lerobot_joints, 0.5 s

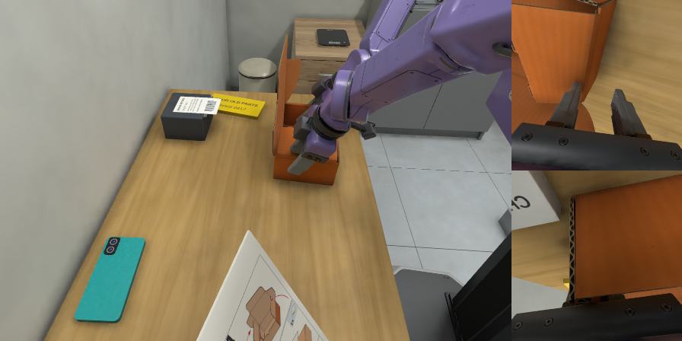R joints 119 55 31 125 -134 -53 111, 510 -253 29, 62 0 -78, -2 100 -2, 13. L joints 130 5 40 106 -74 -30 104, 513 -8 91, 37 -23 -90, -3 97 -26, 45. Torso joints 720. Base. Camera 514 539 566, 12 -72 -69, -99 -16 0
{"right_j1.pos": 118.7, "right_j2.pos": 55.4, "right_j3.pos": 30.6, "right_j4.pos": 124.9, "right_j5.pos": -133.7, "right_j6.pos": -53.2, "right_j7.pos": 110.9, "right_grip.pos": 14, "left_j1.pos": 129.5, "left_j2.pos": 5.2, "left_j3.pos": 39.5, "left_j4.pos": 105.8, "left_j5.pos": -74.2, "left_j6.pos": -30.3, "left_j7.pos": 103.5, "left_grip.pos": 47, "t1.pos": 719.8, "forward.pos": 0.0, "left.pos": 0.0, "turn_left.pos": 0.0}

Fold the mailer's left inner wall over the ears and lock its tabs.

{"right_j1.pos": 116.9, "right_j2.pos": 55.8, "right_j3.pos": 31.0, "right_j4.pos": 124.7, "right_j5.pos": -137.5, "right_j6.pos": -53.8, "right_j7.pos": 113.0, "right_grip.pos": 0, "left_j1.pos": 132.2, "left_j2.pos": -1.8, "left_j3.pos": 37.7, "left_j4.pos": 105.7, "left_j5.pos": -81.5, "left_j6.pos": -26.8, "left_j7.pos": 115.0, "left_grip.pos": 49, "t1.pos": 719.2, "forward.pos": -0.1, "left.pos": 0.0, "turn_left.pos": 0.0}
